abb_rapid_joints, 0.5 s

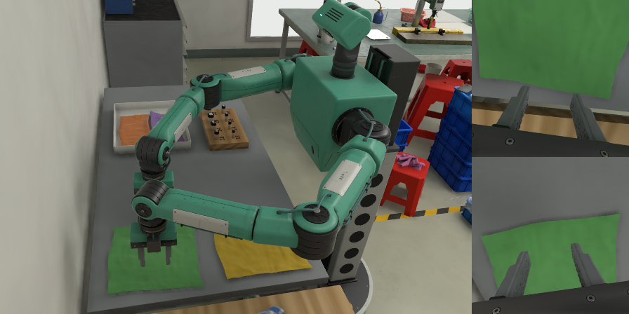R joints 88 -11 -91 49 -92 88 -25, 669 154 91, 1 -1 -100, -100 9 -1, 53. L joints 88 48 -90 79 -91 88 116, 687 358 93, 0 -1 -100, -100 9 0, 53. Torso joints 567. Base. Camera 715 1104 938, -24 -79 -57, -97 24 6
T_ROB_R: MoveAbsJ [88.1,-10.7,-90.9,49.1,-91.8,88.3,-25.0], vmax, fine, tool0;
T_ROB_R: g_MoveTo 53.3;
T_ROB_L: MoveAbsJ [87.7,47.5,-89.6,78.7,-91.2,87.9,116.3], vmax, fine, tool0;
T_ROB_L: g_MoveTo 53.4;
Set_torso [567.5];
Set_base [0.0,0.0,0.0];

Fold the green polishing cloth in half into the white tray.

T_ROB_R: MoveAbsJ [86.4,-11.0,-91.9,48.2,-92.6,86.8,-25.5], vmax, fine, tool0;
T_ROB_L: MoveAbsJ [85.6,47.5,-89.7,78.3,-92.0,85.4,116.0], vmax, fine, tool0;
Set_base [0.1,0.0,0.0];
